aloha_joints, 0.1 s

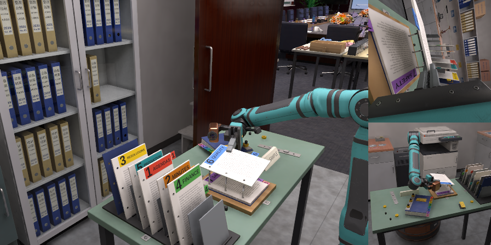R joints 0 -1 117 64 109 -32, 506 188 126, -48 85 -22, -7 21 97, 4. Base. Camera -248 1011 695, 72 -58 -38, -62 -78 0
[0.003, -0.009, 2.048, 1.116, 1.906, -0.564, 0.03, 0.000, 0.000, 0.000]

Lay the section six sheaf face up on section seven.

[0.004, -0.001, 2.055, 1.111, 1.903, -0.570, 0.00, 0.000, 0.000, 0.000]
